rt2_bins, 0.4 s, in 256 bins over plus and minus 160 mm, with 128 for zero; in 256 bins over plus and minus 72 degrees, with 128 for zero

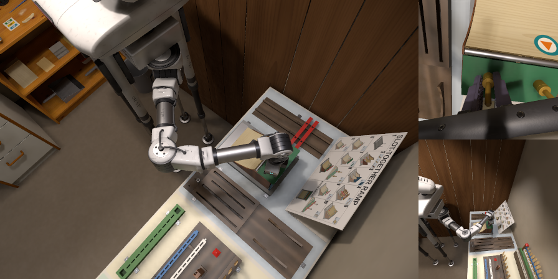R 749 54 126, 0 0 -100, -47 88 0, 18. Base. Camera 871 -258 1106, -35 20 -91, 67 74 -9

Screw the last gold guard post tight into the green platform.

0 128 128 128 128 128 128 178 128 128 128
